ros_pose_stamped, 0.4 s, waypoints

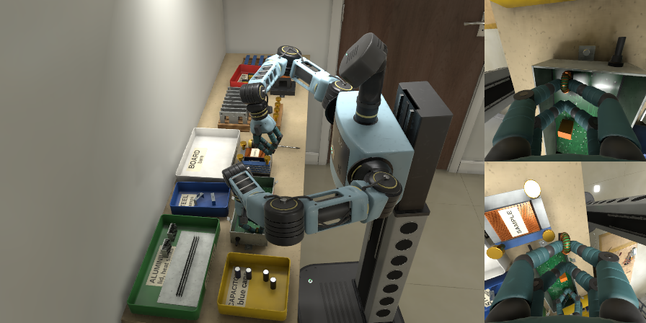R 313 -176 155, -24 11 -96, -88 39 26, 4, tips 19 -9 129, 19 12 130, -19 5 130, -19 -4 130. L 376 78 40, -26 4 -97, 95 -18 -26, 4, tips 19 10 129, 19 -10 131, -19 -5 129, -19 3 129. Base. Camera 413 996 1069, 0 -77 -64, -100 4 -5
right_pose: {position: {x: 0.3126, y: -0.1760, z: 0.1553}, orientation: {x: 0.542, y: -0.830, z: -0.111, w: 0.073}}
right_gripper: {position: 0.0044}
right_thumb: {thumb_x: 0.0193, thumb_y: -0.0090, thumb_z: 0.1289}
right_index: {index_x: 0.0186, index_y: 0.0115, index_z: 0.1302}
right_middle: {middle_x: -0.0186, middle_y: 0.0049, middle_z: 0.1299}
right_ring: {ring_x: -0.0186, ring_y: -0.0035, ring_z: 0.1304}
left_pose: {position: {x: 0.3761, y: 0.0775, z: 0.0399}, orientation: {x: -0.762, y: -0.634, z: 0.087, w: 0.099}}
left_gripper: {position: 0.0044}
left_thumb: {thumb_x: 0.0189, thumb_y: 0.0102, thumb_z: 0.1286}
left_index: {index_x: 0.0186, index_y: -0.0103, index_z: 0.1310}
left_middle: {middle_x: -0.0186, middle_y: -0.0051, middle_z: 0.1295}
left_ring: {ring_x: -0.0186, ring_y: 0.0034, ring_z: 0.1293}
base: {forward: 0.0000, left: 0.0000, turn_left: 0.000}

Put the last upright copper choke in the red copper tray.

right_pose: {position: {x: 0.2781, y: -0.1083, z: 0.1561}, orientation: {x: 0.663, y: -0.738, z: -0.096, w: 0.087}}
right_gripper: {position: 0.0000}
right_thumb: {thumb_x: 0.0190, thumb_y: 0.0261, thumb_z: 0.1013}
right_index: {index_x: 0.0186, index_y: -0.0373, index_z: 0.0704}
right_middle: {middle_x: -0.0186, middle_y: -0.0410, middle_z: 0.0720}
right_ring: {ring_x: -0.0186, ring_y: 0.0428, ring_z: 0.0688}
left_pose: {position: {x: 0.3770, y: 0.0780, z: 0.0762}, orientation: {x: -0.761, y: -0.635, z: 0.086, w: 0.100}}
left_gripper: {position: 0.0000}
left_thumb: {thumb_x: 0.0188, thumb_y: -0.0264, thumb_z: 0.0998}
left_index: {index_x: 0.0186, index_y: 0.0397, index_z: 0.0700}
left_middle: {middle_x: -0.0186, middle_y: 0.0406, middle_z: 0.0724}
left_ring: {ring_x: -0.0186, ring_y: -0.0415, ring_z: 0.0724}
base: {forward: 0.0000, left: -0.0001, turn_left: 0.000}
